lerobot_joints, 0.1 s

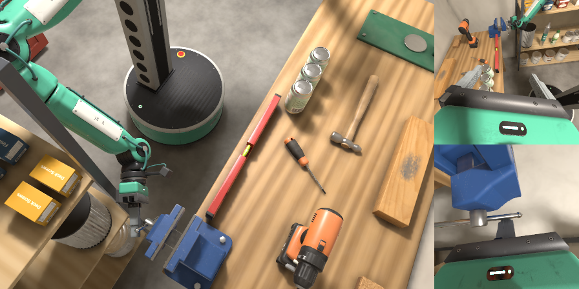R joints 48 92 -94 98 -20 -66 -128, 452 -801 86, 57 -81 -15, 0 -18 98, 0. L joints 55 24 -29 118 -88 85 -31, 492 8 367, 0 -85 -53, -95 16 -26, 110. Torso joints 733. Camera 656 -832 937, -16 37 -91, 87 49 5
{"right_j1.pos": 47.5, "right_j2.pos": 91.7, "right_j3.pos": -93.6, "right_j4.pos": 97.9, "right_j5.pos": -19.8, "right_j6.pos": -65.6, "right_j7.pos": -127.6, "right_grip.pos": 0, "left_j1.pos": 54.9, "left_j2.pos": 23.5, "left_j3.pos": -29.3, "left_j4.pos": 117.7, "left_j5.pos": -88.5, "left_j6.pos": 85.1, "left_j7.pos": -31.5, "left_grip.pos": 100, "t1.pos": 733.2}

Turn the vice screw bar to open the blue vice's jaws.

{"right_j1.pos": 47.2, "right_j2.pos": 91.0, "right_j3.pos": -92.5, "right_j4.pos": 105.2, "right_j5.pos": -18.7, "right_j6.pos": -72.9, "right_j7.pos": -130.9, "right_grip.pos": 0, "left_j1.pos": 54.7, "left_j2.pos": 23.7, "left_j3.pos": -29.1, "left_j4.pos": 117.5, "left_j5.pos": -88.3, "left_j6.pos": 85.1, "left_j7.pos": -31.8, "left_grip.pos": 100, "t1.pos": 733.2}
